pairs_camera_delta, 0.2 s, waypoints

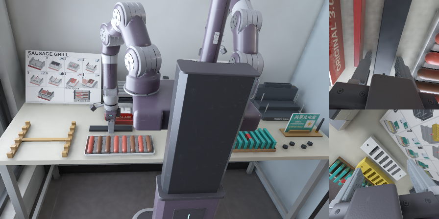R 224 -226 1352, -10 84 54, 39 -46 80, 94. L -277 94 1251, -10 84 54, 13 55 -83, 50. Base. Camera 1610, 10 -84 -53

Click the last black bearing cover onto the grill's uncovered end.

R: position x=+0 y=+0 z=+0 | L: position x=+1 y=-1 z=+1 rotation rx=+0.0 ry=-0.2 rz=-0.2 grip=-45 | base forward=+0 left=+0 turn_left=+0.0
